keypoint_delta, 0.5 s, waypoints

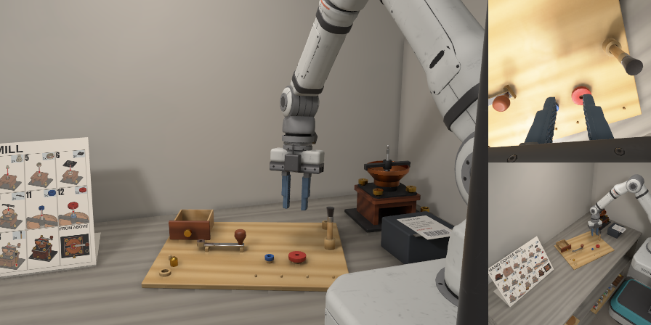R 103 364 999, -6 99 -14, 93 0 -37, 30. Base. Camera 488, -1 26 97, 100 3 0

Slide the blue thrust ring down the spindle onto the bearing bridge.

R437553454504498471511499500 B500500500
